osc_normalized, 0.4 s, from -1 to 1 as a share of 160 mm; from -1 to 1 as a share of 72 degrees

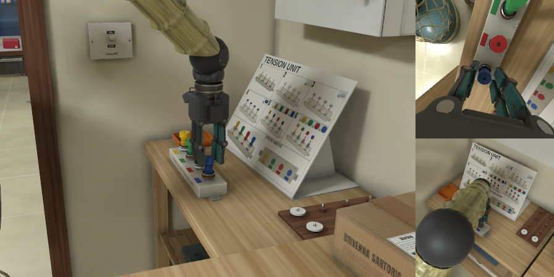R 653 145 51, 0 0 -100, 90 43 0, 35. Camera 700 -866 443, -5 94 -33, 100 5 0

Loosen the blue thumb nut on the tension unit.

[-0.001, -0.002, -0.001, 0.001, -0.004, -0.661, 0.38]
